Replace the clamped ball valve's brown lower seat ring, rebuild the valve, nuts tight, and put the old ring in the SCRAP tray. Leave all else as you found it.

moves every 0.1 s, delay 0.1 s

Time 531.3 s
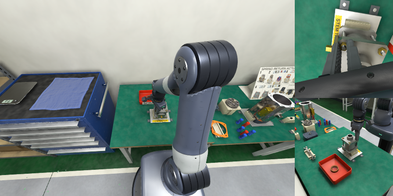C550 R517657353500600500460500592012e531533299 E497550

R500499500500556501500
R500499500500555500500
R500499500500556500500
R500499500500555501500
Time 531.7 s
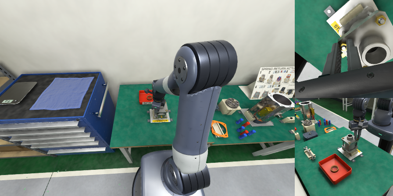C551 R514659351500600500542500591012e527535298 E497550

R500499500500556501500
R500499500500556500500
R500499500500555500500
R500499500501555500500
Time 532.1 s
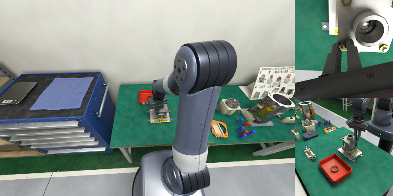C551 R514659351500600499596500530012e527535298 E497550

R500499500501556500500
R501499500500555500500
R501499500500555501500
R501499500501555500500
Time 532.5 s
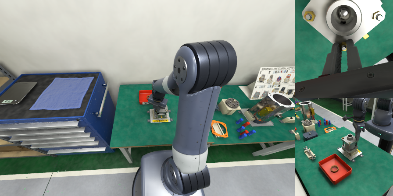C551 R514659351500600499586500449012e527535298 E497550

R501499500501555500500
R501499500500556500500
R501499500500556500500
R501499500500555500500
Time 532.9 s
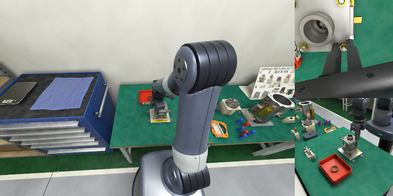C551 R514659351500600499520500402012e527535298 E497550

R501499500500556500500
R501499500501555500500
R501499500501554500500
R501499500500549500500
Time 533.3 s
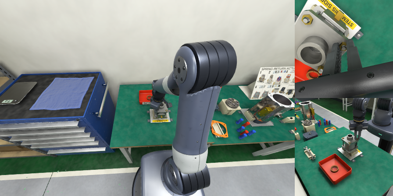C550 R517657353500600500442500419012e531533300 E497550

R501499499500540500510
R501499499500523500507
hold
R501500500500501500500
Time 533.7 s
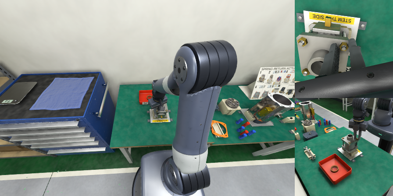C550 R517657353500600500411500455019e531533300 E497550

R501500500500496500500
R500500499500477500500
R500500499500456500500
R501500499500446500500
